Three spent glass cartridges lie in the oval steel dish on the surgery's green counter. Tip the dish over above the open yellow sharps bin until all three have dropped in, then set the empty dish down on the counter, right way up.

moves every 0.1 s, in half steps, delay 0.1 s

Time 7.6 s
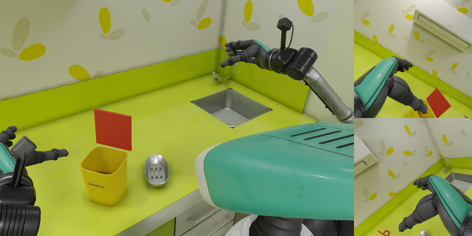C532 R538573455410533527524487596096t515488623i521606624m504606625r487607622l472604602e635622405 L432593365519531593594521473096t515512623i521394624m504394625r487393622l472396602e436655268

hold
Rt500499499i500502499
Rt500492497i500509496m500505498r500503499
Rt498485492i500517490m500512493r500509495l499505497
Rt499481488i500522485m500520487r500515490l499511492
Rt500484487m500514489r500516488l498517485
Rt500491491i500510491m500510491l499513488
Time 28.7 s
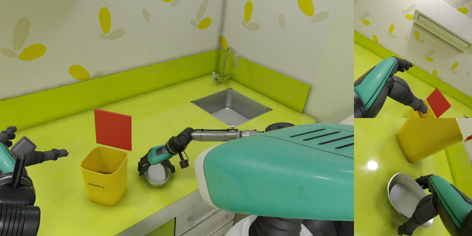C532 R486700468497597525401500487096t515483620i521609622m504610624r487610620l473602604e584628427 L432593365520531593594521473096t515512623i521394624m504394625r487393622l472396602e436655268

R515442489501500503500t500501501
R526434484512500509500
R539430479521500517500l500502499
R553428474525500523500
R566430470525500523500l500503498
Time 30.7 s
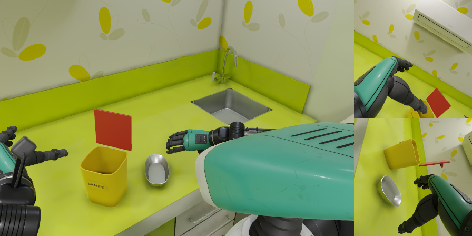C532 R512667457472579554404477483096t515485621i521608623m504610624r487610620l472607600e628619412 L432593365519531593594521473096t515512623i521394624m504394625r487393622l472396602e436655268

hold
hold
hold
hold
hold
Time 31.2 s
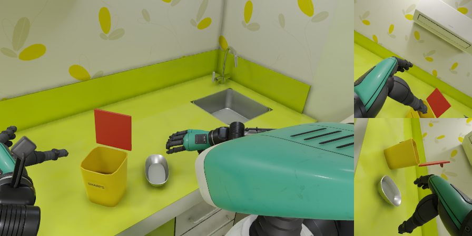C532 R512667457472579554404477483096t515485621i521608623m504610624r487610620l472607600e628619412 L432593365519531593594521473096t515512623i521394624m504394625r487393622l472396602e436655268

done
